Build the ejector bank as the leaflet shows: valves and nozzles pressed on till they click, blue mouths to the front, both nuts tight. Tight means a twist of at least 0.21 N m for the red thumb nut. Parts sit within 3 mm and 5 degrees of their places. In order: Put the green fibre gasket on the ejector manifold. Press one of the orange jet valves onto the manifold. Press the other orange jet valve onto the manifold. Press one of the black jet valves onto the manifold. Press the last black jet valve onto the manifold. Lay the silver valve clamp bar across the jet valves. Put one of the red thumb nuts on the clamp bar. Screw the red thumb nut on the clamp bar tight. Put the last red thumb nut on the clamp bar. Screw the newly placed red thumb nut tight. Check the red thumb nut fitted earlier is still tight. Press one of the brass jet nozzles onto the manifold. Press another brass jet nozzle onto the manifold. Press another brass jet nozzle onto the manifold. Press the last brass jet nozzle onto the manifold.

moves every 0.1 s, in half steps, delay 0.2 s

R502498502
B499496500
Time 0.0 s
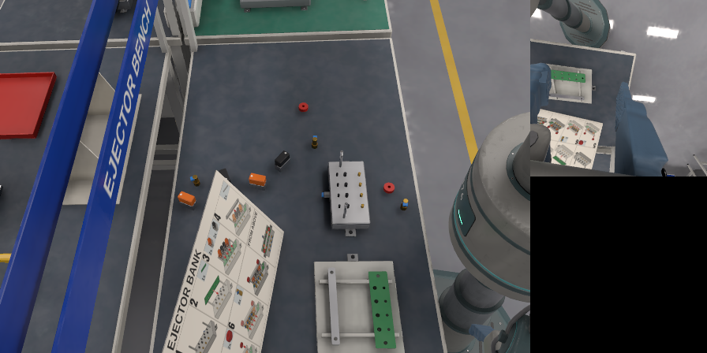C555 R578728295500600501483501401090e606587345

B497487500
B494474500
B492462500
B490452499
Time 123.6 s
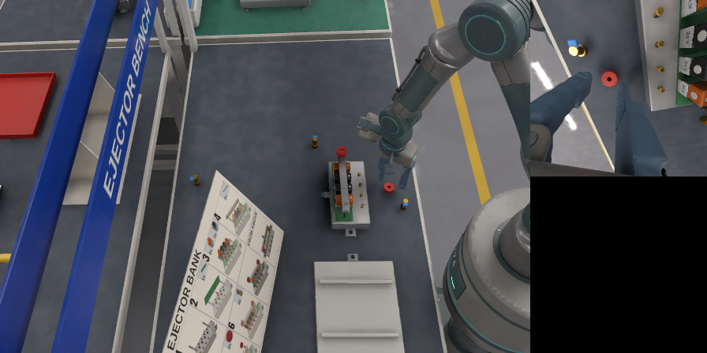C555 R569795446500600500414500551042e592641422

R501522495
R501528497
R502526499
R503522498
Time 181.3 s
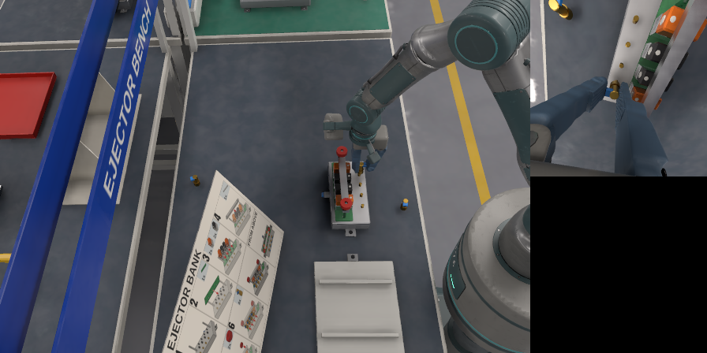C555 R550788450501600500400501501019e588642418

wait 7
R502498498500500504500
R502498496498500506500
R502498496
hold
R500502496
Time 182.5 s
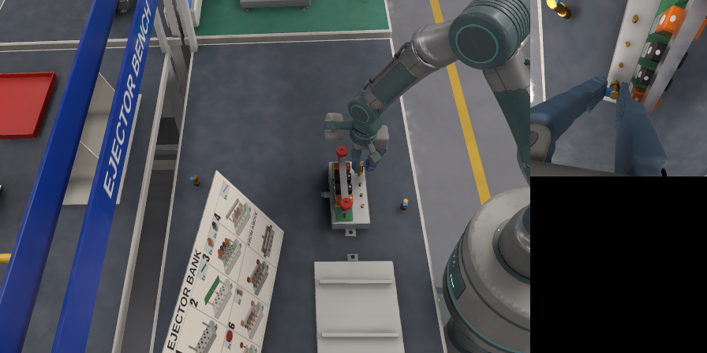C555 R551788450498600499400498501019e588642418

R500504496
R502506498
R502506498
R502508498
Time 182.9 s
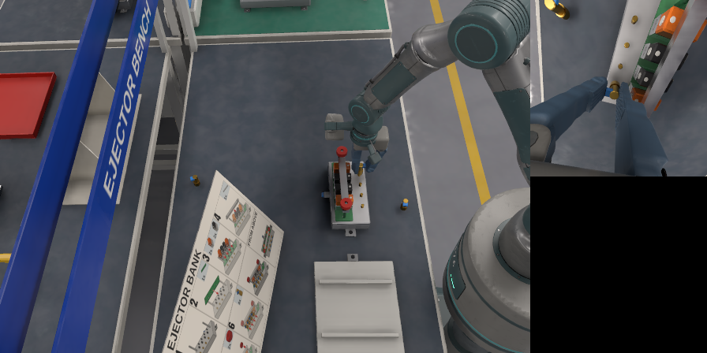C555 R550789450499600499400499501019e588642419

R502512498
R502514498
R502518498
R502518498
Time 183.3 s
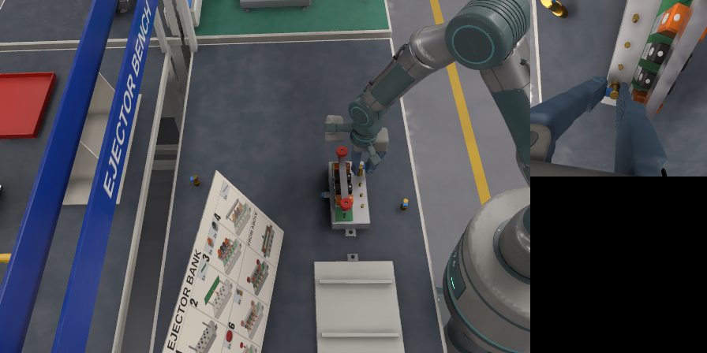C555 R550791450499600499400499501019e587643420

R502512498
R502506498
R500502498
R500500498
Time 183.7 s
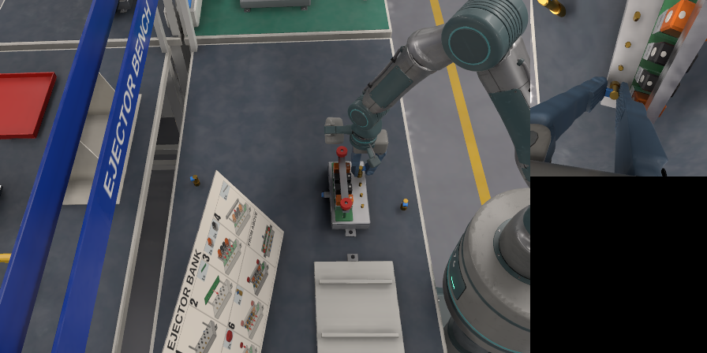C555 R550792450499600499400499501019e586644420

R500496498
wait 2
R500496498500500502510
R500496498500500502508
hold
R500496498
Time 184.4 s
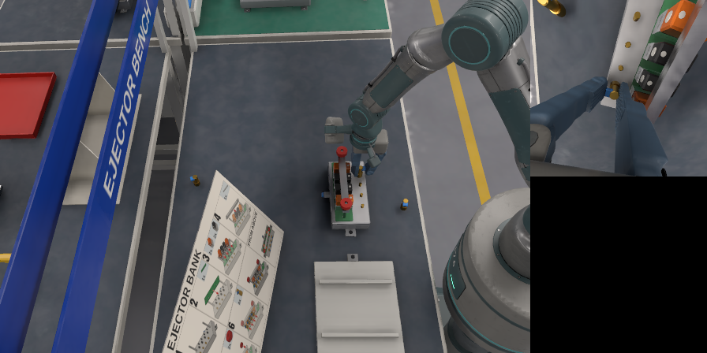C555 R550792450498600499400498501021e586644420

hold
hold
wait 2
R502488498
R500474498
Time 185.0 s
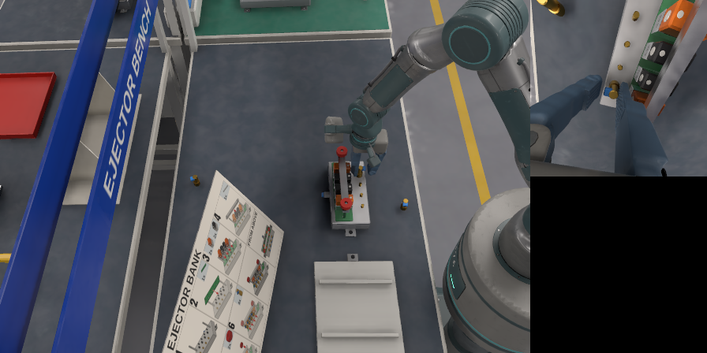C555 R550792450498600499400498501027e586644420

R500444496500498500500
R498420496500490500507
R484412495502466500500
R462420492502440498500
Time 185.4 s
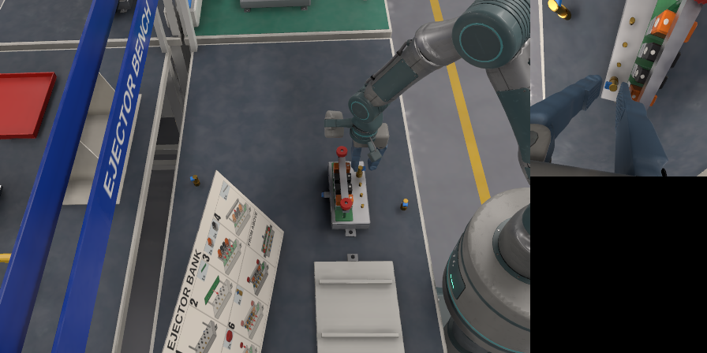C555 R550781450498600499400498498027e592638415

R433446487500418498500
R411474485500404498500
R401492483500398500500
R398496483500396500500
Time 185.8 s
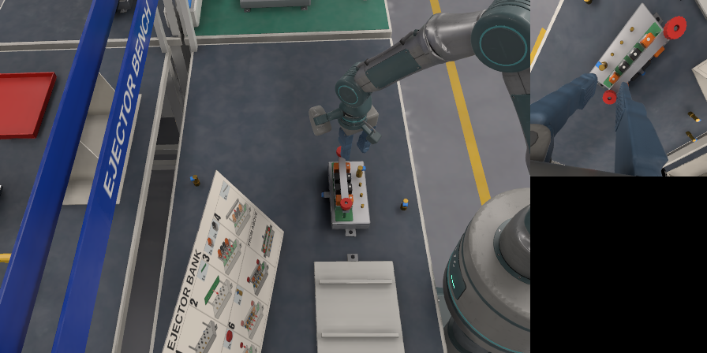C555 R536769448500600500418500443034e590636409

R400496482500398500500
R397496482501398502500
R397498482499398503500
R396498482500398502500
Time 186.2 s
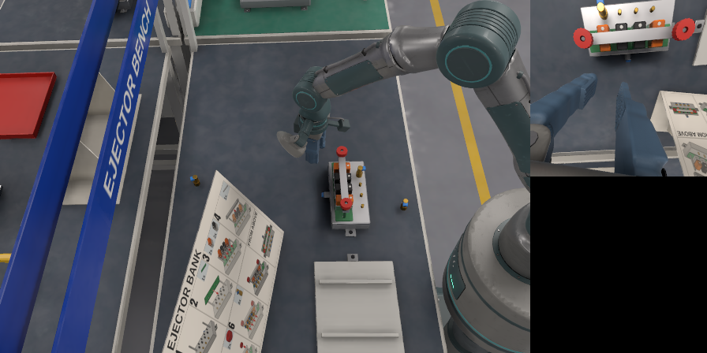C555 R513769445501600500482500402034e578644409

R396498482500398502500
R398498482500398502500
R399498483501398503500
R398500484501398503500
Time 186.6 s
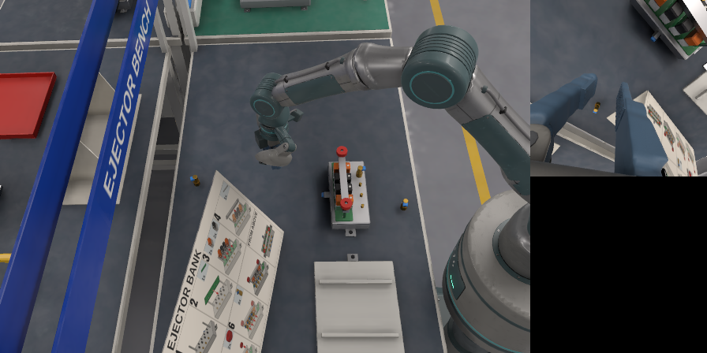C555 R490769442501600500556499417034e565656408

R405516485500398503500
R416538487501398502500
R436560488501404502500
R455572491500416502500
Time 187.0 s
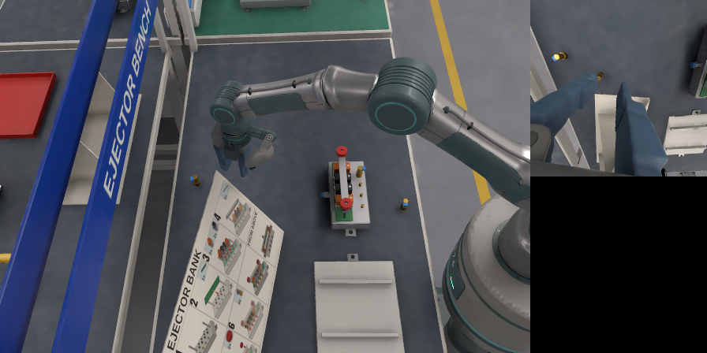C555 R469773439501600500598499480034e552674407

R478568497500444504500
R492554497500472504500
R502532498502490502500
R502514499
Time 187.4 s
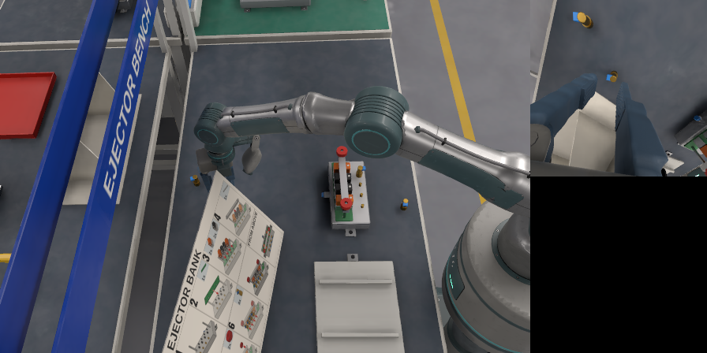C555 R462788438500600500597500525034e546688408

R502502499
hold
R502498499
hold
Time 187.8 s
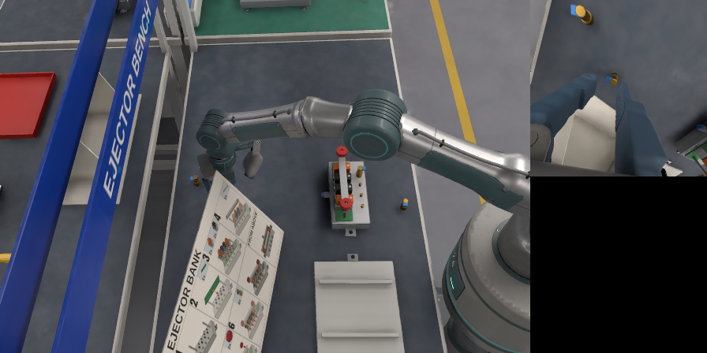C555 R462790438500600501597500526034e546689408

R502498499
R502506501
R502514501498500499500
R500524500
R500532500
R502532499
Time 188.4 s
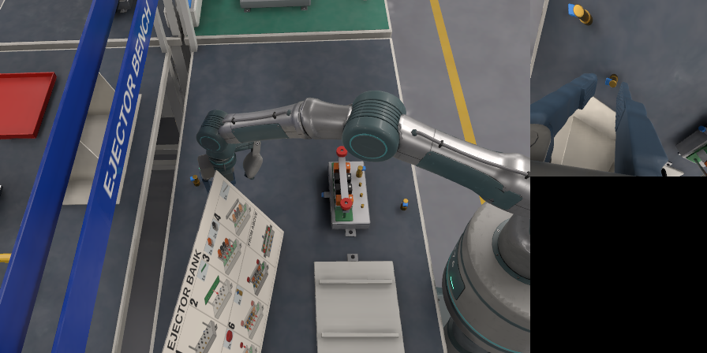C555 R462792438500600500597500526034e545692409

R503526497
R501518496
R499510498
R501504498
